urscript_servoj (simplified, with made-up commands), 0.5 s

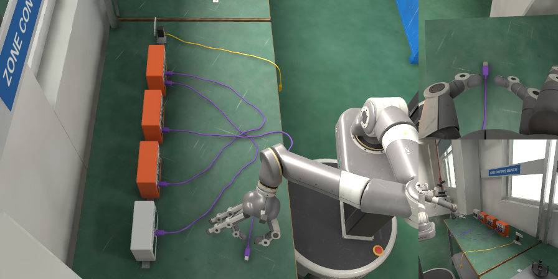R joints -96 64 -82 132 84 98 -64, 449 366 900, 18 61 -77, 98 -16 10, 22, tips 0 -24 158, 30 125 157, 0 21 161, -30 125 157. Torso joints 704. Camera 547 765 2192, 4 -50 -87, -100 -8 1
servoj([-1.6722, 1.1169, -1.4336, 2.2986, 1.4579, 1.7052, -1.1227])
rq_move(218)
set_thumb([0.000, -0.024, 0.158])
set_index([0.030, 0.125, 0.157])
set_middle([0.000, 0.021, 0.161])
set_ring([-0.030, 0.125, 0.157])
set_torso([0.704])

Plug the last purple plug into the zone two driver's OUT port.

servoj([-1.6559, 1.1642, -1.3707, 2.2794, 1.5357, 1.6902, -1.1232])
set_index([0.030, 0.126, 0.156])
set_middle([0.000, 0.022, 0.161])
set_ring([-0.030, 0.125, 0.156])
